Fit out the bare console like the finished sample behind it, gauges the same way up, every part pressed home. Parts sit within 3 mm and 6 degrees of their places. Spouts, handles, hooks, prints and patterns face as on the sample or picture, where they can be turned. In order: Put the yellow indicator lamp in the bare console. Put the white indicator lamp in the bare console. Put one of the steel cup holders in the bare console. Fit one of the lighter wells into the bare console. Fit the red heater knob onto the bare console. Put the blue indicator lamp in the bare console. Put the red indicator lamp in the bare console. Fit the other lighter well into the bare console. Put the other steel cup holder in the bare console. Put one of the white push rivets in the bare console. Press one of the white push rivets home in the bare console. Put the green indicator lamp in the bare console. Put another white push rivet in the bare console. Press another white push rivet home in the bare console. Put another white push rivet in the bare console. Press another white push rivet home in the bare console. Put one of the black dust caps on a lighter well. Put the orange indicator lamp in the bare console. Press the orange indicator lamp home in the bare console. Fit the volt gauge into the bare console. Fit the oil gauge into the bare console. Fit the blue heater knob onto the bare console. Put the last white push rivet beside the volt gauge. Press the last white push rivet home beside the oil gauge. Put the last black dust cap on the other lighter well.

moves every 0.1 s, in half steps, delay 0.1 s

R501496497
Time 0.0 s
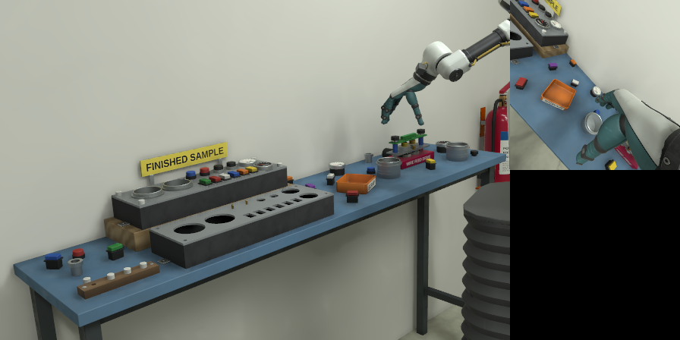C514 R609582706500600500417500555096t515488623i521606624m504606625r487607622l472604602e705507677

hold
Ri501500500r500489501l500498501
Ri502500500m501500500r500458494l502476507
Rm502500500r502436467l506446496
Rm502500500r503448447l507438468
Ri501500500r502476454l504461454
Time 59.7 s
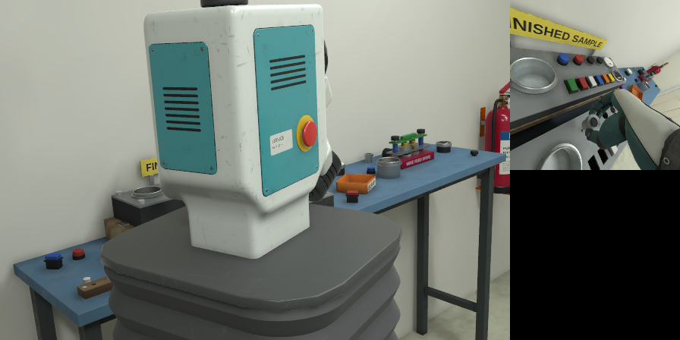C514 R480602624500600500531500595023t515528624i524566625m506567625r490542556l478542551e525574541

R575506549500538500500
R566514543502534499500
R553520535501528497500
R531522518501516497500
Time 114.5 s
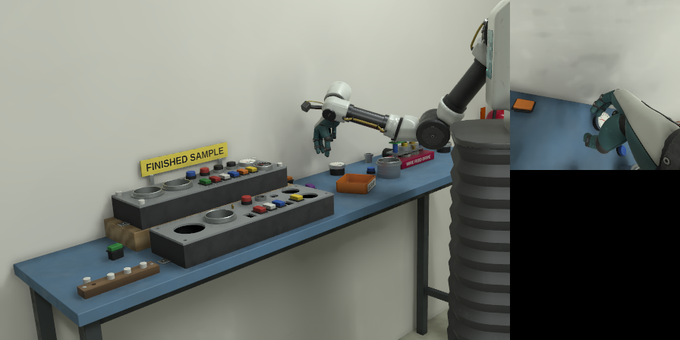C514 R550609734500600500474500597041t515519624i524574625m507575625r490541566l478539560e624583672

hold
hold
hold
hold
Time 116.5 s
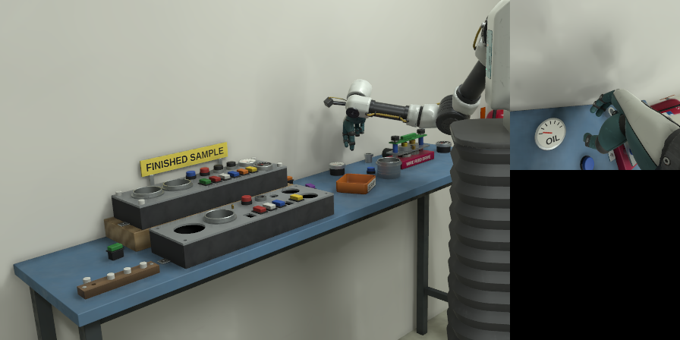C514 R581611765500600500500500600041t515519624i524574625m507575625r490541566l478539560e648575696

R574508571500520500500
R571510569502518499500
R552516562502514499500
R531520551500510500500
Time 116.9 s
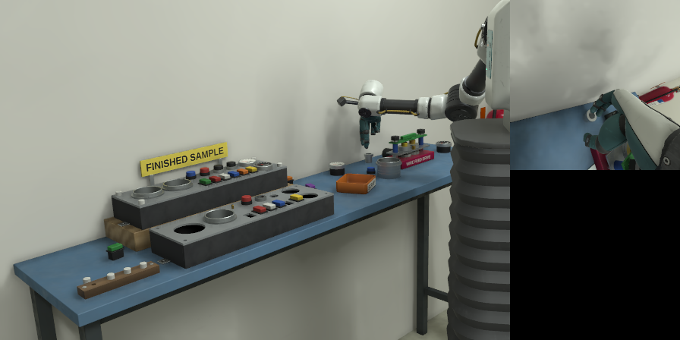C514 R595615781500600500513500599041t515519624i524574625m507575625r490541566l478539560e654569703

R513520532500506500500
R506518513
R502508503
hold
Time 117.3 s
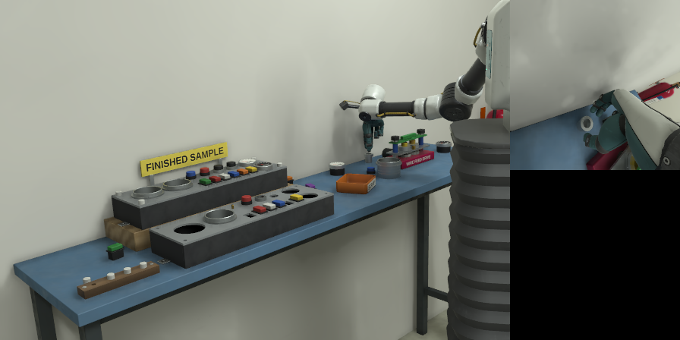C514 R597619786500600499516501599041t515519624i524574625m507575625r490541566l478539560e650569702

hold
hold
R501504497
R499512498
R499520498
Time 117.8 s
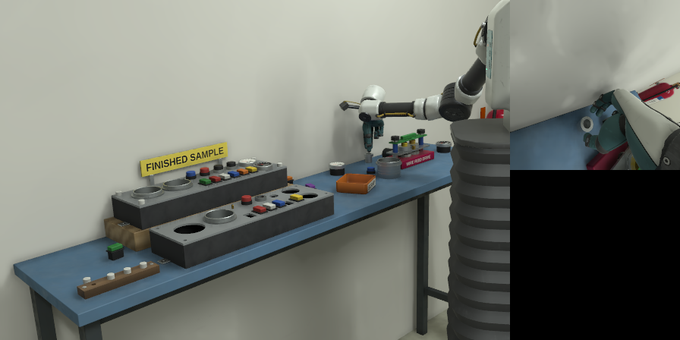C514 R597620786500600499516501599041t515519624i524574625m507575625r490541566l478539560e649569702

R501522497
R501516497
R501508497
R501502497
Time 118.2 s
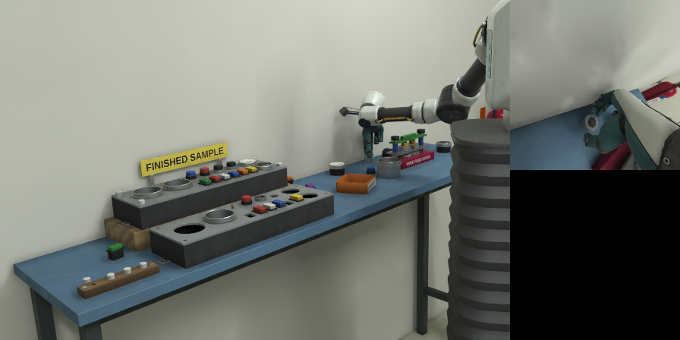C514 R597625786500600499516501599041t515519624i524574625m507575625r490541566l478539560e647570701

hold
hold
Rt500506500i500494500m500495500
Rt500512500i500488500m500489500
Ri500488500m500489500
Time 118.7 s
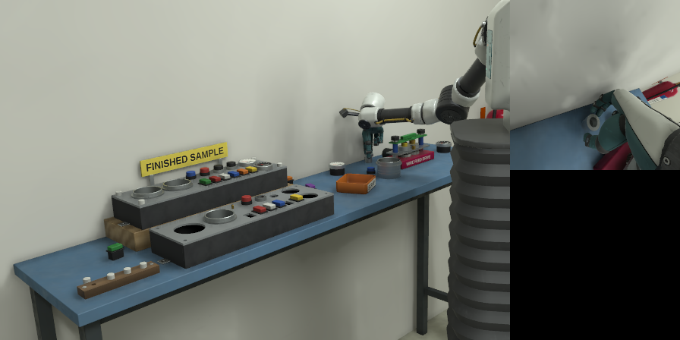C514 R597625786500600499516501599036t515521624i524572625m507572625r490541566l478539560e647570700

Rt500501500i500499500m499500500
Rt501508498i499498499m499499499r500500499l501501498
Rt502517495i499494497m499495497r500500497
Rt502520494i499491497m500491497l501500497
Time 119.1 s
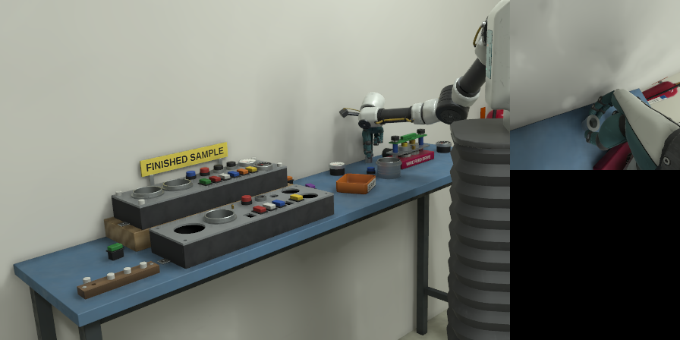C514 R597625786500600499516501599026t515527624i524567625m506568625r490541565l479539559e647570700

Ri499491497r500500497l501500497
Rt502518495i498489498m500490497r500500497
Rl500500498
Rr500500497l500500498
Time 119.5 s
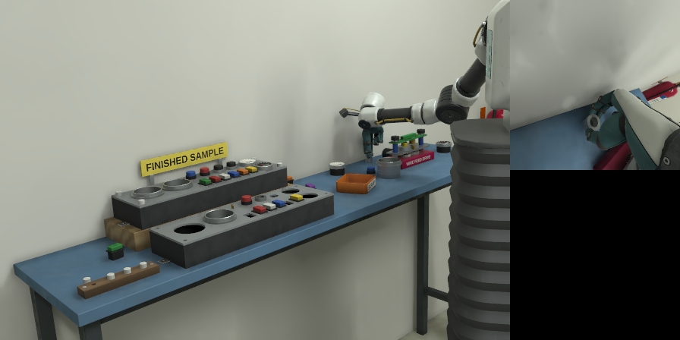C514 R597625786500600499516501599024t515528624i524566625m506567625r490541562l479540556e647570700

R501494494
R500482493t501519494i499490497r500501497l500501498
R499470487502496499500
R490462466500486500500
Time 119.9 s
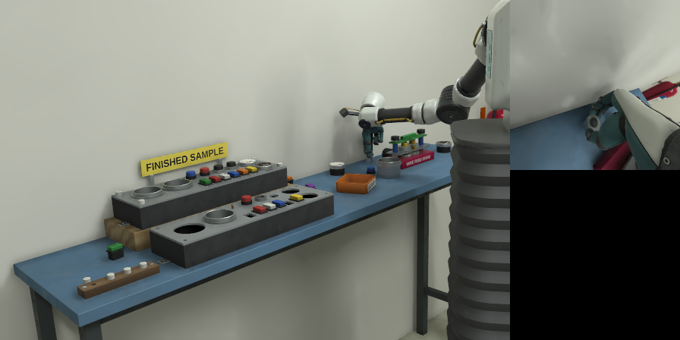C514 R597623786500600500516500599024t515528624i524565626m506567625r490541559l479540553e650570701

R480464444500478500500r500501498l500501498
R467466431500470500500
R456472424500466500500
R451478424500464500500t502519494r499501499l500501499
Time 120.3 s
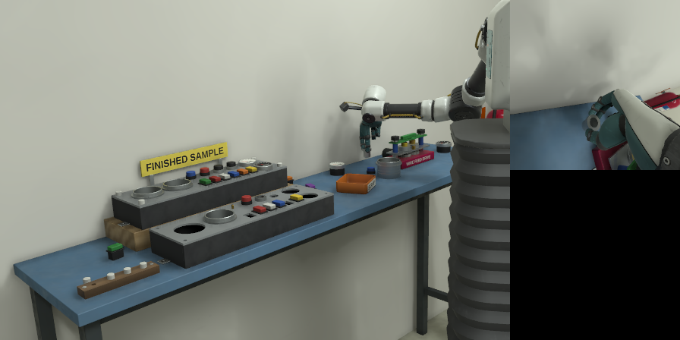C514 R591616774500600500497500600023t515528624i524565626m506567625r490542557l478541551e659572701

R450482423498462501500
R450484423498462501500
R450484423500462500500
R450484423500462500500
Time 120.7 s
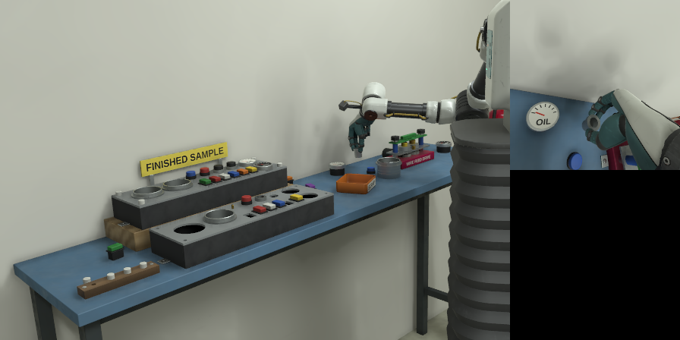C514 R580613757500600501469499595023t515528624i524565626m506567625r490543556l478542551e660576696

R449484426500462500500
R449484426498462501500
R450484423498462501500
R451484424500464500500
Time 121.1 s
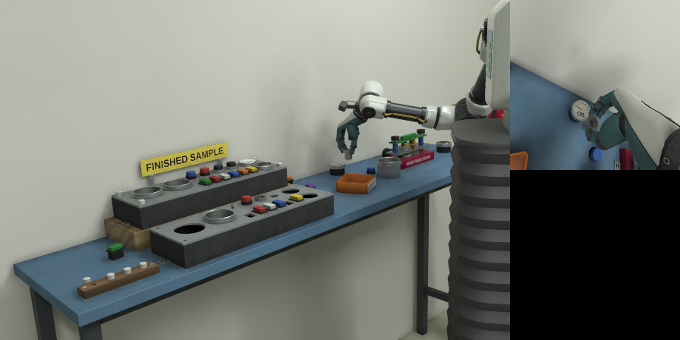C514 R569610740500600500443500582023t515528624i524565626m506567625r490543556l478542551e656581690

R450484423500464500500
R451484424500464500500
R451484424500462500500
R449484426498462501500
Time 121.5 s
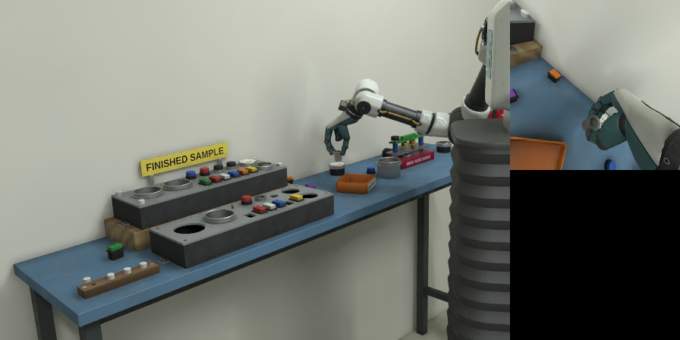C514 R558607724500600501422500563023t515528624i524565626m506567625r490543556l478542551e647587680

R451484424498464501500
R451484424500464500500
R450484423500462500500
R451484424500462500500
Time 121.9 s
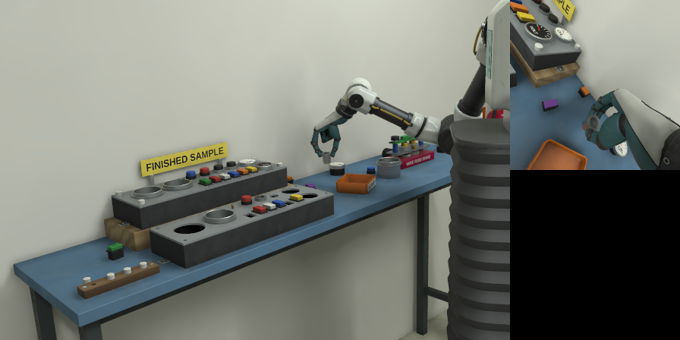C514 R547605707500600500408500538023t515528624i524565626m506567625r490543556l478542551e636589670

R454484425500464500500
R454484425500464500500
R450482423500462500500
R451482424500462500500
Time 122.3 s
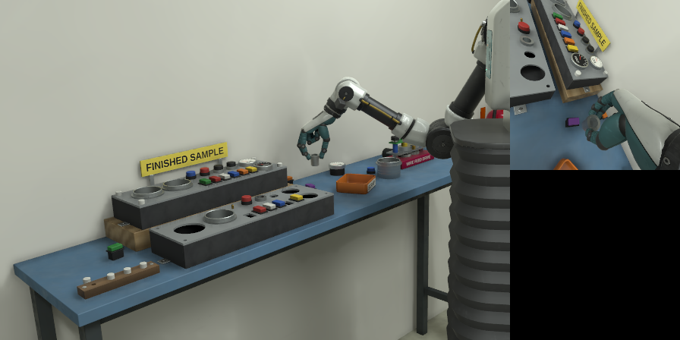C514 R536602691500600501401500511023t515528624i524565626m506567625r490543556l478542551e624587659

R453484423498464501500
R454484425498464501500
R451482424500462500500
R451484424500462500500
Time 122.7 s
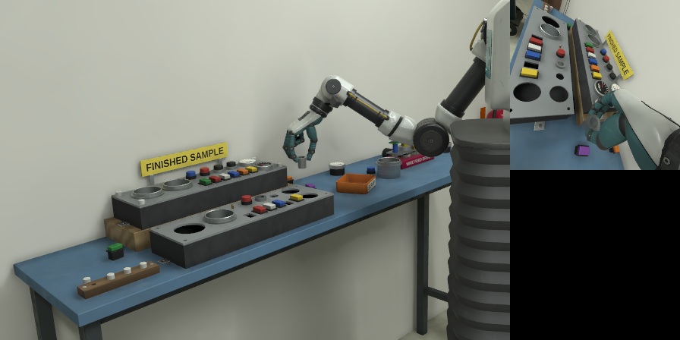C514 R525599674500600500402500482023t515528624i524565626m506567625r490543556l478542551e612582650

R453486423500464500500
R453488423500464500500
R453494423498464501500
R455506427498464501500
